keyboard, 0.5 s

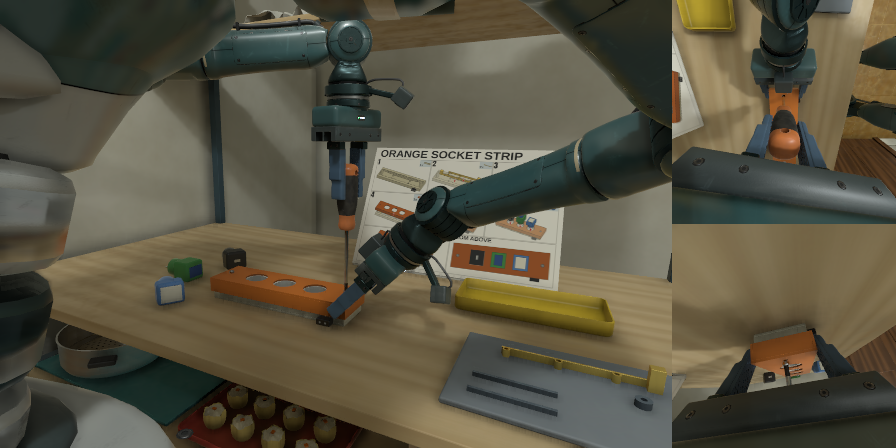R 23 250 614, -61 73 30, -45 -1 -89, 78. L 18 74 616, 1 100 -1, -64 0 -77, 33. Base. Camera 281, 0 20 98, 100 -1 0

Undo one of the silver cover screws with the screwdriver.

R> x10 L> r10 e23 x33
